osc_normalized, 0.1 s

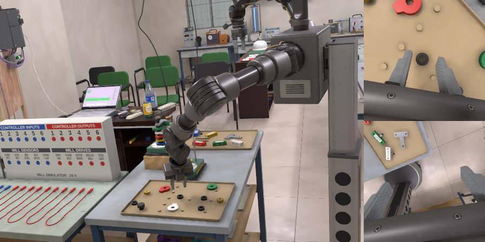R 469 -425 488, 0 0 -100, 0 -100 0, 110. L 468 437 63, 28 -34 -90, -78 -63 0, 39. Base. Camera -280 1692 746, 47 -84 -27, -88 -45 -12

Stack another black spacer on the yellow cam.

[0.000, 0.000, 0.000, 0.000, 0.000, 0.000, -1.00, -0.004, 0.001, -0.038, 0.000, 0.000, 0.000, 0.29, 0.000, 0.000, 0.000]
